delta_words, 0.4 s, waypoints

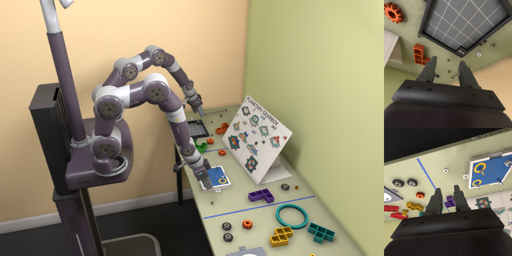R 49 918 1040, 38 92 7, -19 0 98, 31. L 22 920 1667, 30 93 23, -60 0 80, 53. Base. Camera 1040, -1 52 85, 100 2 0

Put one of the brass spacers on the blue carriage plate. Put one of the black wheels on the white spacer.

R right 0 L left 4 down 1 away 94 ccw 7 B500500500
